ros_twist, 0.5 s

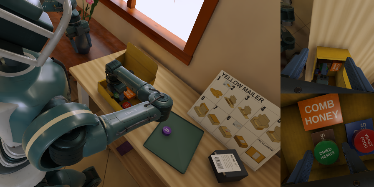R 428 24 48, 21 -1 -98, 1 -100 2, 56. L 374 275 214, 16 -26 -95, 99 0 17, 70. Base. Camera -24 -463 773, 56 42 -71, 73 -66 18

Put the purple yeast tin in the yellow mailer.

right_twist: {linear: {x: -0.014, y: -0.205, z: 0.109}, angular: {x: 0.01, y: 0.00, z: 0.00}}
right_gripper: {position: 0.058}
left_twist: {linear: {x: 0.000, y: 0.000, z: 0.000}, angular: {x: 0.00, y: 0.00, z: 0.00}}
left_gripper: {position: 0.070}
cmd_vel: {linear: {x: 0.000, y: 0.000}, angular: {z: 0.000}}
